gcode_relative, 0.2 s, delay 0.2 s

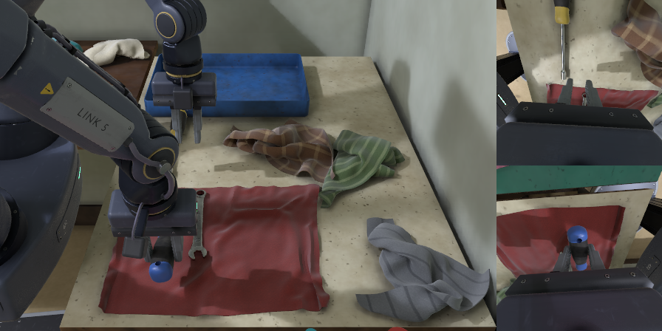R 335 -169 66, 2 20 -98, -100 9 0, 33. L 378 115 84, -1 -5 -100, 99 -12 0, 24. Base. Camera 398 -712 611, 9 80 -59, 99 -11 0

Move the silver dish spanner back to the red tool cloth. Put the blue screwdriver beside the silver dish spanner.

T1 G91 G1 X9.5 Y0.8 Z-5.9 A0.0 B0.0 C0.0 S25.1
T2 G91 G1 X-5.8 Y33.1 Z-1.4
